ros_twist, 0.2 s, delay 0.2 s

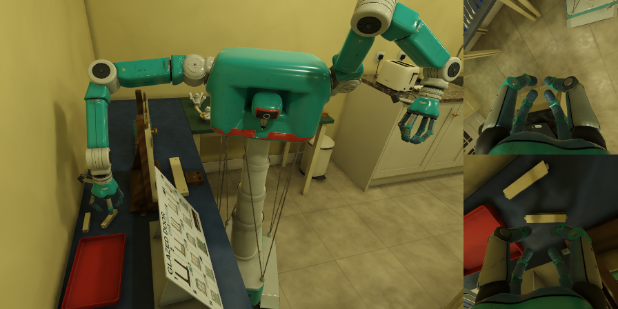R 350 -539 844, 2 -1 -100, -59 80 -2, 42, tips 0 -28 123, 27 0 123, 0 28 123, -28 0 123. L 274 443 1199, 30 -15 -94, -81 -56 -16, 19, tips 0 16 123, 17 0 123, 0 -16 123, -17 0 123. Base. Camera 1054 -91 1585, -84 -2 -55, -7 100 7

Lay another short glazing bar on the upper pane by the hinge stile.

right_twist: {linear: {x: 0.002, y: -0.001, z: -0.001}, angular: {x: 0.01, y: 0.01, z: 0.01}}
right_gripper: {position: 0.043}
right_thumb: {thumb_x: 0.000, thumb_y: 0.000, thumb_z: 0.000}
right_index: {index_x: 0.000, index_y: 0.000, index_z: 0.000}
right_middle: {middle_x: 0.000, middle_y: 0.000, middle_z: 0.000}
right_ring: {ring_x: 0.000, ring_y: 0.000, ring_z: 0.000}
left_twist: {linear: {x: 0.000, y: 0.000, z: 0.000}, angular: {x: 0.00, y: 0.00, z: 0.00}}
left_gripper: {position: 0.019}
left_thumb: {thumb_x: 0.000, thumb_y: 0.000, thumb_z: 0.000}
left_index: {index_x: 0.000, index_y: 0.000, index_z: 0.000}
left_middle: {middle_x: 0.000, middle_y: 0.000, middle_z: 0.000}
left_ring: {ring_x: 0.000, ring_y: 0.000, ring_z: 0.000}
cmd_vel: {linear: {x: 0.000, y: 0.000}, angular: {z: 0.00}}
